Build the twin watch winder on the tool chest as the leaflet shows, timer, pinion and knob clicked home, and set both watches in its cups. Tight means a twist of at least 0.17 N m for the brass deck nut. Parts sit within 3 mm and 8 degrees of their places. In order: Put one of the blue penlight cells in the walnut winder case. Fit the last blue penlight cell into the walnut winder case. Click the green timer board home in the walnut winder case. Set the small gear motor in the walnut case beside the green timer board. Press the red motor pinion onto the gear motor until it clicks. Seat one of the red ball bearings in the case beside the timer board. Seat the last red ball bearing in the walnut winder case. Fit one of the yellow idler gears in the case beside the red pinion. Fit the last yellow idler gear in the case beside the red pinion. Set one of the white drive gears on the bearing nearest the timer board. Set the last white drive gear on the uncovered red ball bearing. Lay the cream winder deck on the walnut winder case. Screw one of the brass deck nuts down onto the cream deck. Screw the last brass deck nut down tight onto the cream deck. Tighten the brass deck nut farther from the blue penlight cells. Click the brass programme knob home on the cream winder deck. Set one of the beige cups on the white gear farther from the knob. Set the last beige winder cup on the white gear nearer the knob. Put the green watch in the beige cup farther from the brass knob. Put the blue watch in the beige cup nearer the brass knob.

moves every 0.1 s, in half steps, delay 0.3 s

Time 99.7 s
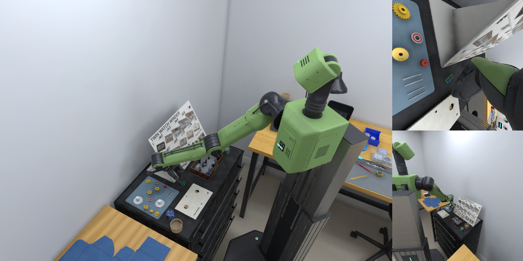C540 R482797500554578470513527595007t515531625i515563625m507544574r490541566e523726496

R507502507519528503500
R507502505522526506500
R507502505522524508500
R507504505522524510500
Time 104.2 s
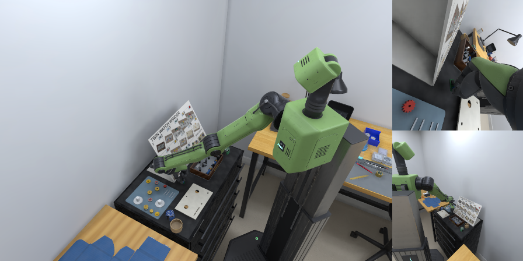C540 R485802503529594481561497579000t515536624i517554626m507544565r490541558e521725494

R502460502492504487500
R502478500
hold
hold
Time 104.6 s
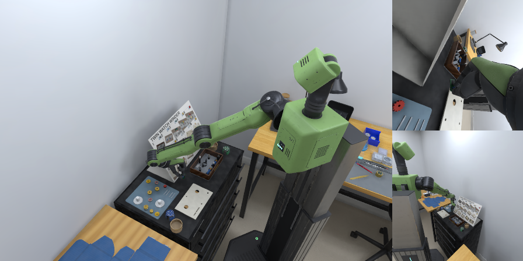C540 R484791503543586472563495578000t515536625i516555626m507544567r490542559e510710493

hold
hold
hold
hold
hold
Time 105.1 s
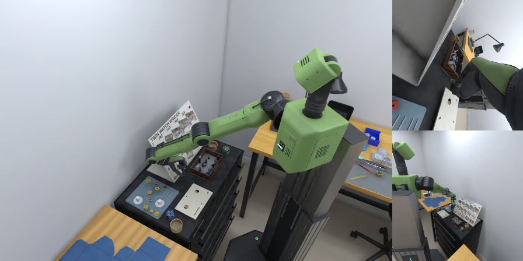C540 R485788503545584470563494577000t515536625i516555626m507544567r490542559e508707493

R502496502493496497500
R503494504485490495500
R505492505480484493500
R505494503476480492500
R507498503474480491500
R507500503474480491500
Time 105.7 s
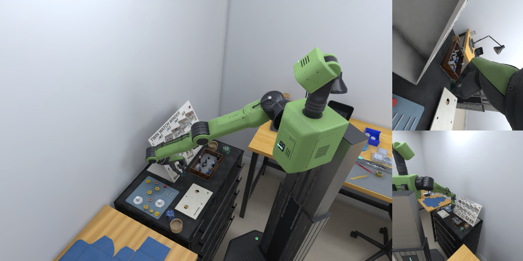C540 R485787504548581466559498581000t515536625i516555626m507544567r490542559e508706494

R507498503474478493500
R507498503474478493500
R511500502474478493500
R511502502474478493500
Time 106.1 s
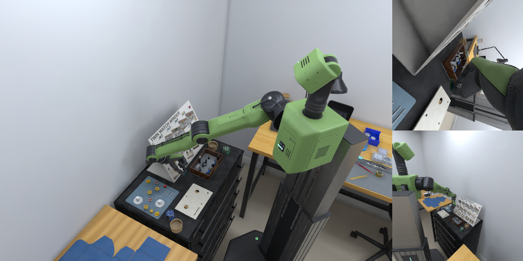C540 R487786504558572461548509587000t515536625i516555626m507544567r490542559e508707494

R511500502474478493500
R511502502476476492500
R510502500477476494500
R512504500476476492500
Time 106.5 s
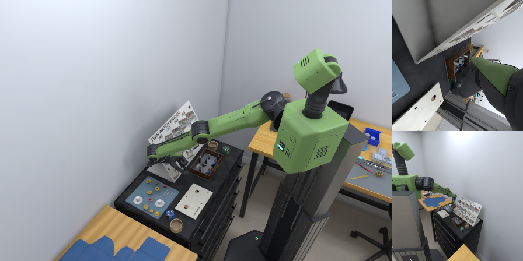C540 R489786505569559458532526591000t515536625i516555626m507544567r490542559e508707496

R512504500476478492500
R512508500476476492500
R508506499477476494500
R510510498477476494500
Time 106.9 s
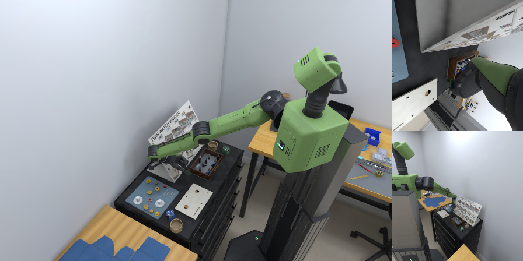C540 R491785505578549461520539590000t515536625i516555626m507544567r490542559e510709496

R508514499477474496500
R508518499479472498500
R508522500482472501500
R506524501482472503500
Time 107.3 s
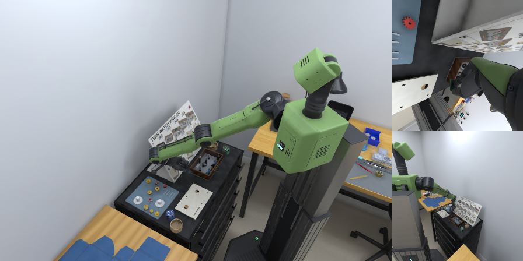C540 R494787505588537470505556583000t515536625i516555626m507544567r490542559e513714496

R508524500482470503500
R508522499482470503500
R510522500485470505500
R508520500485470509500
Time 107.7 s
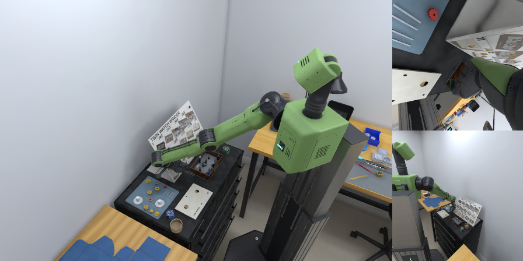C540 R496792506592535484487567573000t515536625i516555626m507544567r490542559e520723498

R512518500488470510500
R514514499488470510500
R518510501490470512500
R518506501491472516500
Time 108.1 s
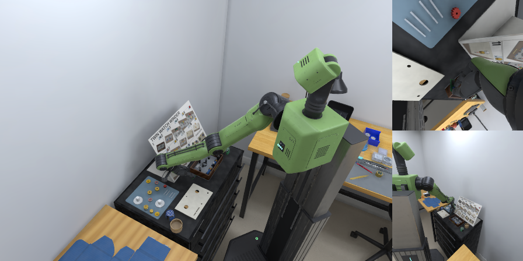C540 R498796507593537499471573562000t515536625i516555626m507544567r490542559e527730499

R522500500493474520500
R527492501494476522500
R533484504496476523500
R538478505497478525500t501507498r500500501
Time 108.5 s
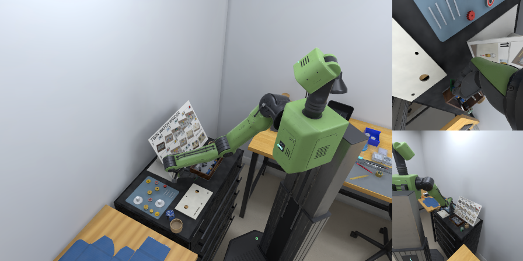C540 R502799507585549518449573545000t515536625i516555626m507544567r490542559e544740506

R540472507497482529500i501494498
R542468508497484529500t501508497i501493498m500500499r500500499
R539470511498486531500t501509497i501492497m500500498
R531474514498488531500t501509497i501491497m500500497r500501497
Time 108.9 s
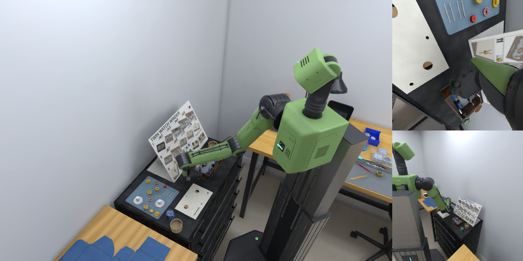C540 R507796509573562529431564534000t515536625i516555626m507544567r490542560e557744514

R524480518495488529500t501507498i501492497
R518484519495486529500i501493498
R512488522493484530500t501504499i501495499m500500501r500500501
R509490527493482530500m500500502r500499502
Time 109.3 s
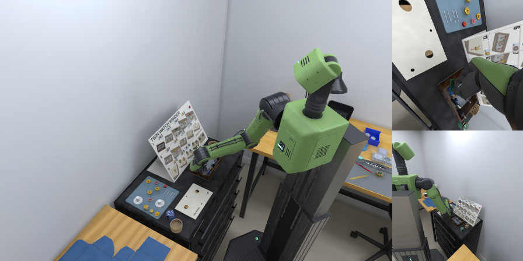C540 R515790512553577535415547525000t515537624i516555626m507544565r490542558e573742526

R506490531495480525500i501494498m500500503
R502492532494476523500r500499502
R498494533493472520500
R492496534493470516500
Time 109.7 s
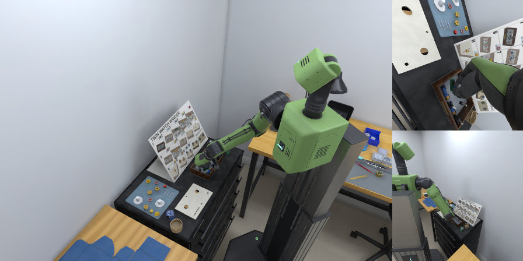C540 R517788517530588537404527513000t515537624i516555626m507544565r490542558e584734542

R487500537492470512500
R481504538493468507500
R475510541494466503500
R473514542494466499500
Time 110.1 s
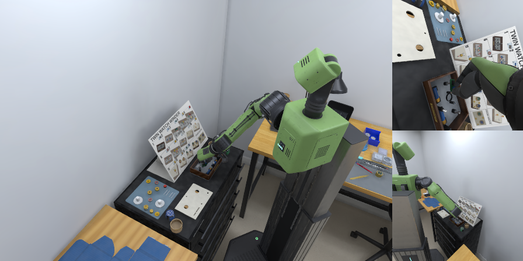C540 R515786525507593536401511489000t515536624i516555626m507544567r490541560e583710563

R472520538491466498500
R476524535490468500500
R484528525490476502500t501506498
R493528516491484506500i501494498
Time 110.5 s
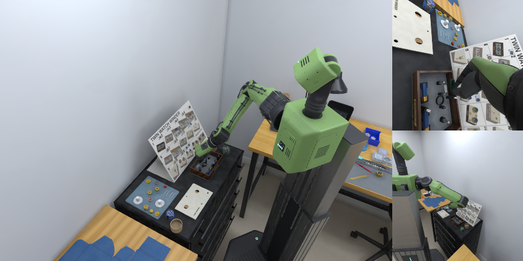C540 R511788532498595533406509468000t515536624i516555626m507544567r490541560e574696570

R499518506493492505500t501507498i501493498m500500499r500500499
Ri501494498
Rt501505499i501495499
Rt500505499m500500501
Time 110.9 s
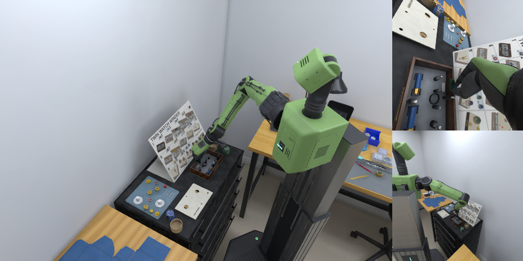C540 R507795538491597524414505450000t515536624i516555626m507544567r490541560e573694570

R500502500r500500501
R502514500501498504500
R504528499501496508500
R504534497500496508500
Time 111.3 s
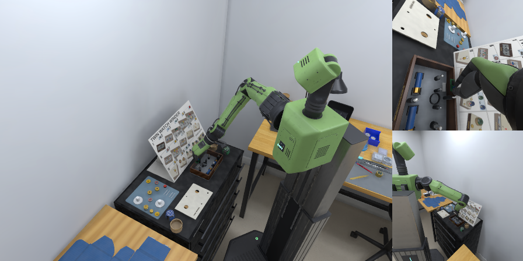C540 R507795538491597524414504449000t515537624i516555626m507544567r490541559e573695570

R504534499500496508500
R502522500
hold
hold
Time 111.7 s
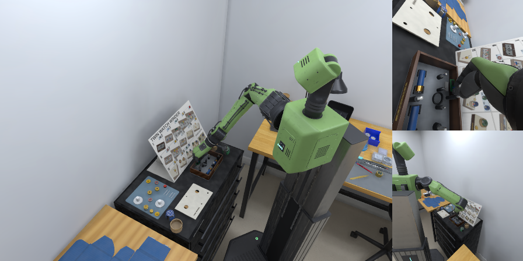C540 R507801538485596523415500447000t515536624i516555626m507544568r490541560e581705566

hold
hold
R500506500500504500500
R500512498500506502500
R500510498
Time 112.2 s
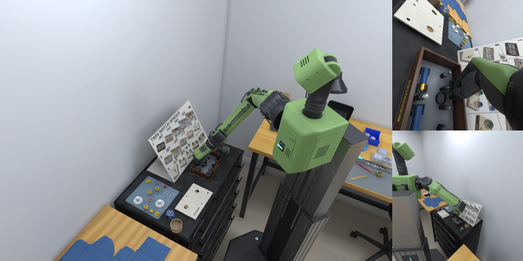C540 R507803538484596523415499447000t515536624i516555626m507544568r490541560e582706565

hold
hold
R500504502
R501506504
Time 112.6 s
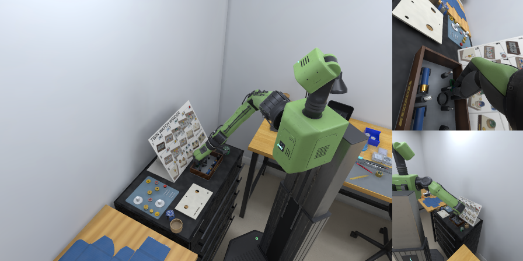C540 R507804538484596524414498449000t514536624i516555626m507544568r490541560e583709564

R501510504
R501514506500500502500t502506498i500495498
Rt503508498i501494498r500500499
R503512506500502500500t501508498i501493497m500500499
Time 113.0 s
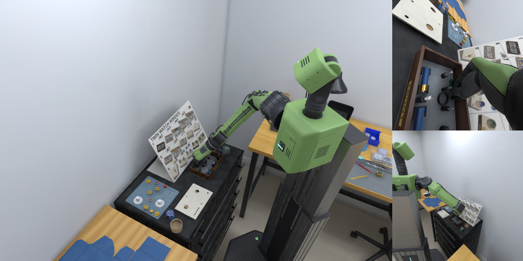C540 R507805538483596524414498449000t514536624i516555626m507544568r490541560e584710563

Rt501509497i501492497m500500498r500501498
Rt501511497i501492497m500500497r500501498
R505506505t502511497m500500497r500501498
R505504505r500501498
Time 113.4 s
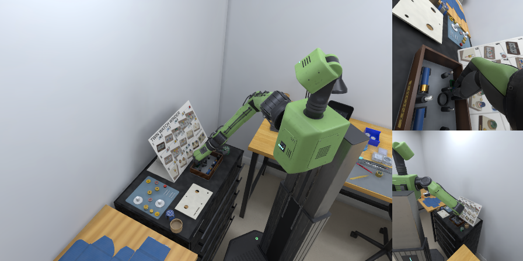C540 R506805537482596523414496449000t514535625i516553626m507544567r490541560e584710563

R505500503500500498500m500501498
R502498502
hold
R502498502
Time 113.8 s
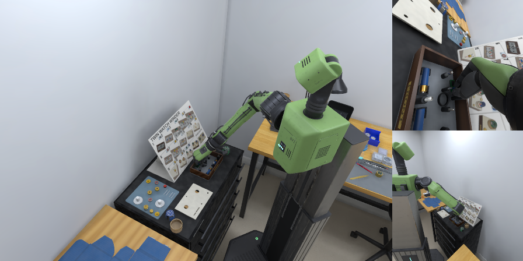C540 R507805537483596523414497449000t514535625i516553625m507544564r490543557e584710563

hold
Rt500506499i501493498
Rt500504499i501495498m500499502r500499501
Rm500499503r500499502
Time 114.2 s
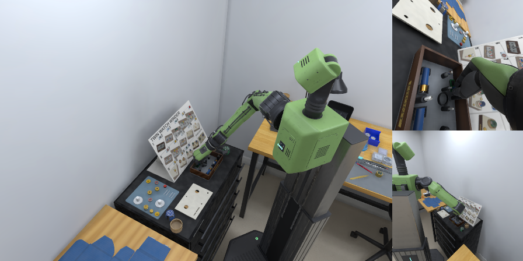C540 R507805538483596523414497449000t515536625i516554626m507545563r490543556e583709564

Rt500502499i500497499m500500501r500500501
R500498500t500501500i500499500m500501498r500501499
Rt500499500i500501500m500500498
Rt500497500i500503500m500500499
Rt500496500i499504500
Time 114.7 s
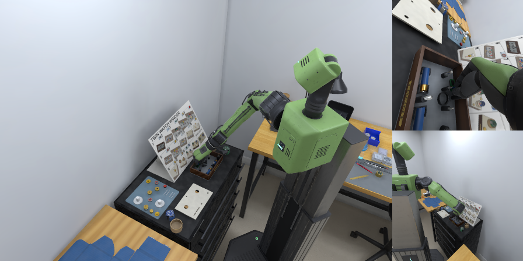C540 R507805538484596523414498449000t515536625i516555626m507545565r490542558e583709564

R500500500i499504500
Rt500499500i499505500
hold
Ri499505501
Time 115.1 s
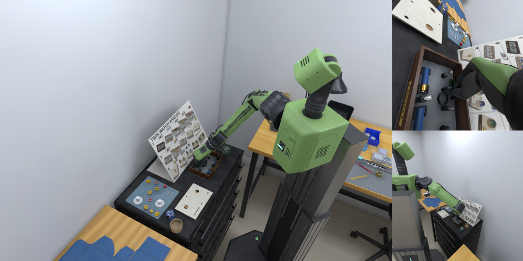C540 R507805538484596523414498449003t514532625i516556625m507545563r490543556e583709564

R498498498i499505501
Ri499506501
R498498498500500500500
R498492500500496500500i499507501
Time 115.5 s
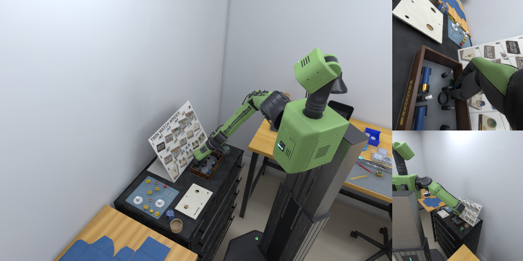C540 R507805538483596523414498449004t514532625i516557625m507545563r490543556e584709564

R498478500500488500500
R498466498500478498500i498506501
R498466500502474498500
R498470500500472498500
R498476502500470498500i499503501
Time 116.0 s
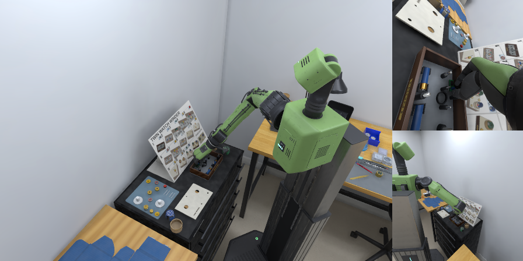C540 R507801538482596522419498442006t514532625i516560625m507545563r490543556e580703567

R501480504500468498500m500500501r500499501
R502482502500468498500t500501500i500498500m500501503r500498504
R502482502498468500500i501496499m500501504r500498505
R502484502498468500500m500499506r500499505
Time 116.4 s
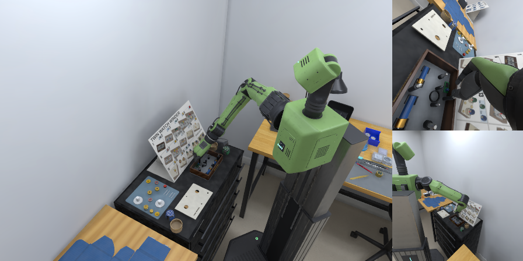C540 R507796538480596519431500427008t515532625i515564626m507545563r490543556e574695570

R502484502498468500500m499498505r500499505
R502484502498468500500m499499503
R500484502498470500500m500500502r500499503
R500484500498476500500m500500502r500500502
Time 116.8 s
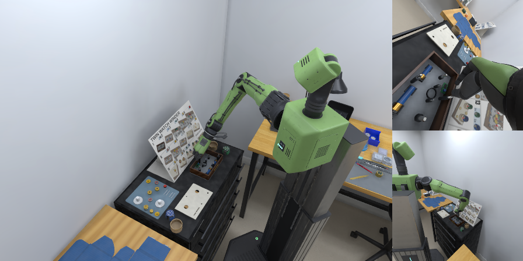C540 R507793538476596512451499413005t515533625i516561626m507545569r490541562e567687571

R500488500498484500500m500500502
Rm500500502
Rm500500502
hold
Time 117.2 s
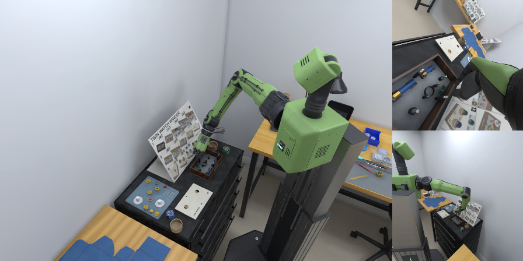C540 R507790538474596506469497405005t515533625i516561626m506544572r490540566e561682571

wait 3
R500500500
hold
hold
R492502491496508503500t500493500i499508500
R484504481493516507500t500491500i499510500
R476502472490522512500
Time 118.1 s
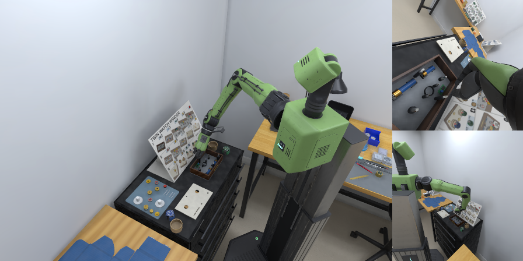C540 R507789538474596505470497405005t515533625i516561626m506544574r490540566e560682571

R471502465488526514500
R468504459486526515500i500501500
R466504458484528513500
R463504456484528513500
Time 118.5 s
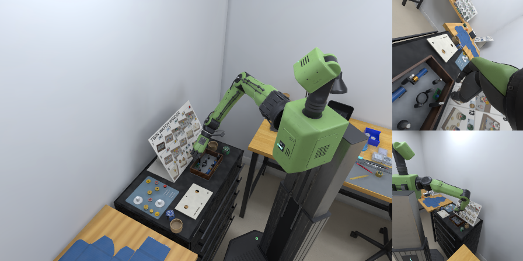C540 R502790533467594503457488411018t514524625i515570626m506544574r490540566e568690571

R461504452484528513500
R458504451484528511500
R458504449485530509500
R455504445485530507500
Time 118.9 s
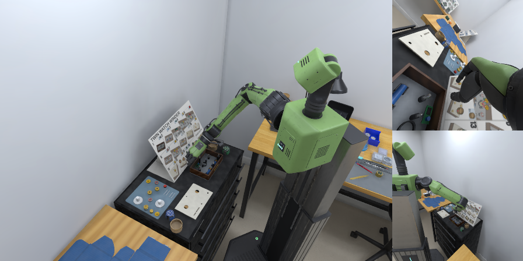C540 R494791523459591500441474423018t514524625i515570626m506544574r490540566e576705566

R450504442485530505500
R448504439484530503500
R443504437484530501500
R438506432486530499500
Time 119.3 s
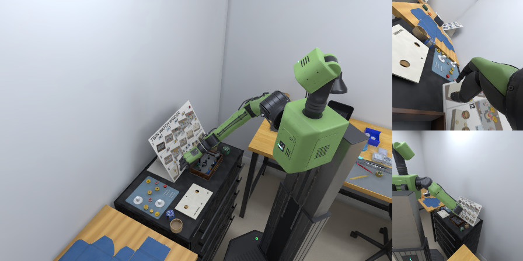C540 R484791512455589499428463442018t514524625i515570626m506544574r490540566e580721555

R435506427487530494500
R431506423488528488500
R426504422489526484500
R426504422492524481500
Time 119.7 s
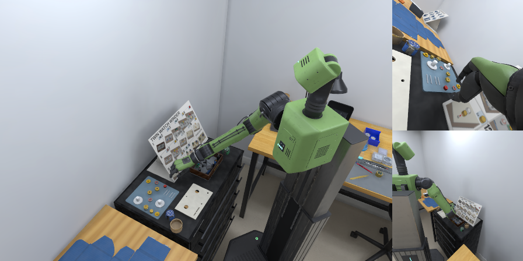C540 R473793500455590499418459461018t514524625i515570626m506544574r490540566e578733542

R426502422494520477500
R431502425497518472500
R433500427498514470500
R436500431498510468500
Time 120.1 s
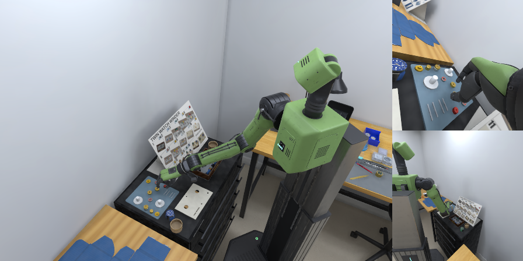C540 R456794481469595500406470482018t514524625i515570626m506544574r490540566e561745513

R442504438498508470500
R455512454500506476500
R470518469499502484500
R485512485500500492500
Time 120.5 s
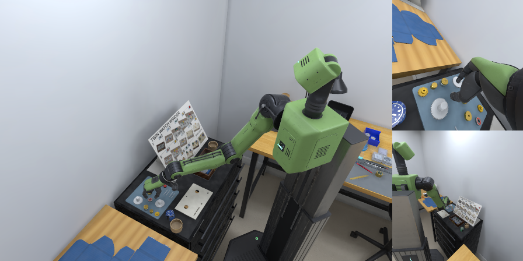C540 R445795468489599501401489490018t514524625i515570626m506544574r490540566e545742497

hold
R500500502
hold
hold
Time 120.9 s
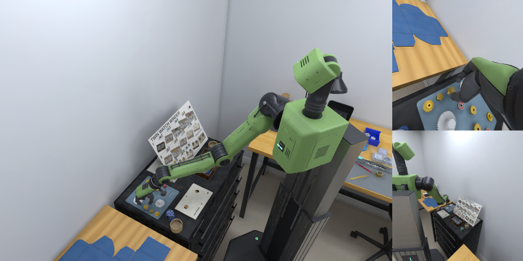C540 R439798462500600501400500491018t514524625i515570626m506544574r490540566e532734487

R500518502
R500534502
R500536500
R498528500500498500500
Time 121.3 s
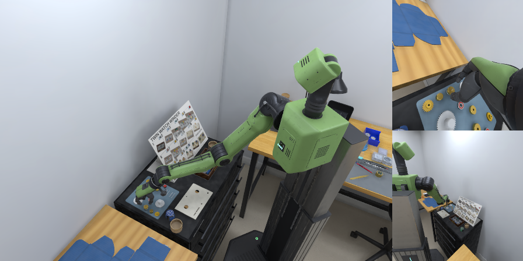C540 R439799462500600501400500491018t514524625i515570626m506544574r490540566e532734487

R500518500
hold
hold
hold
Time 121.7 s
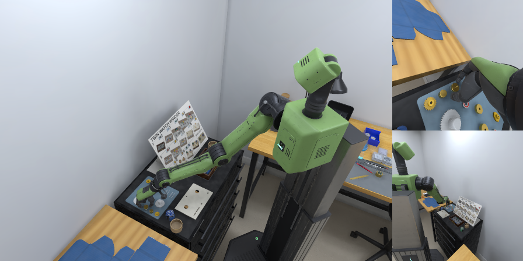C540 R439805463500600500400500490018t514524625i515570626m506544574r490540566e530732485

Rt501506500i500495500
Rt501507500i500494500
Ri500494500
Rt500506500i500494500
Rt500503499i500497499
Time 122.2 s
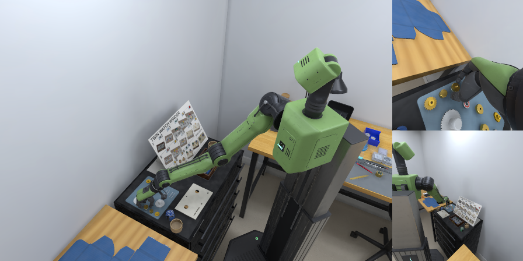C540 R439805463500600500400500490012t515528625i515567626m506544574r490540566e530732485

Rt500507498i501493498m500500499r500500499
Rt501511496i502489496m500500497r500500497
Rt501512496i502488496
Rt501512497m500500497r500500497
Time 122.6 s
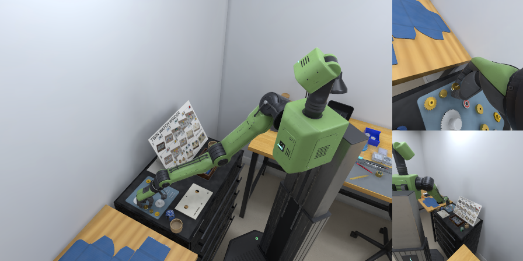C540 R439805463500600500400500490009t515530625i515565626m506544574r490540566e530732485

Rm500500497r500500497
Rm500500497
Ri501489497m500500497r500500497
hold
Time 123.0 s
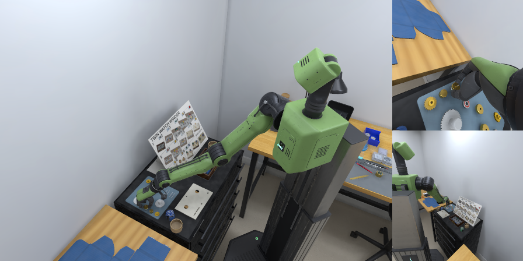C540 R439805463500600500400500490009t515530624i516564625m506544571r490540563e530732485

R500496500t501513496m500500497r500501497
R500484500500502500500
R500466500
R500446500500504500500t501511497m500500497r500501498
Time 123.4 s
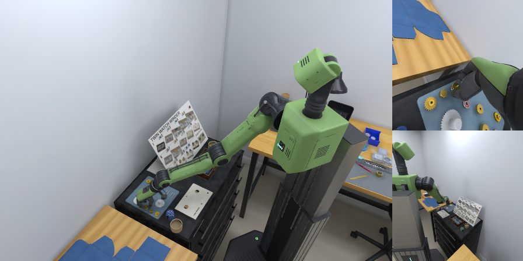C540 R439805463500600500400500490008t515531625i515564625m507544567r490540559e530732485

R502432500
R502430500500504500500
R500442500
R500468498
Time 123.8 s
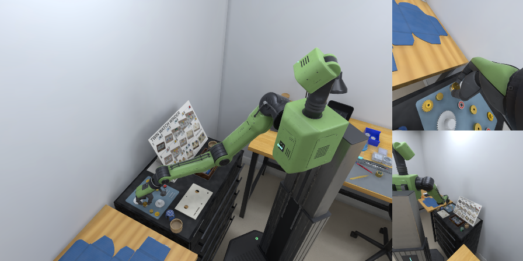C540 R439795463500600500400500493008t515531624i515564625m507544563r490542556e533735488

R500488498
hold
hold
B500500502
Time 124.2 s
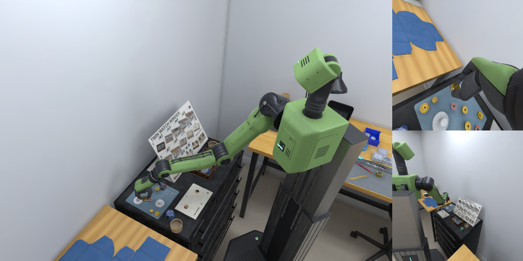C540 R439787463500600500400500494008t515531624i515564625m507544563r490542556e533735489

B500500509
B500500519
B500500523
B500500516
hold
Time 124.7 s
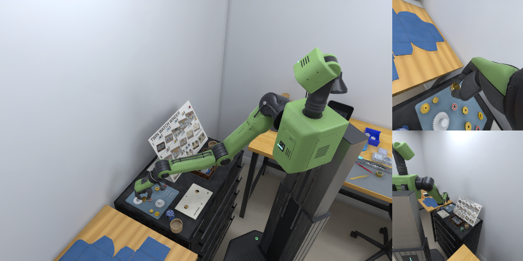C540 R439787461500600500400500493008t515531624i515564625m507544563r490542556e533735488

hold
hold
hold
hold
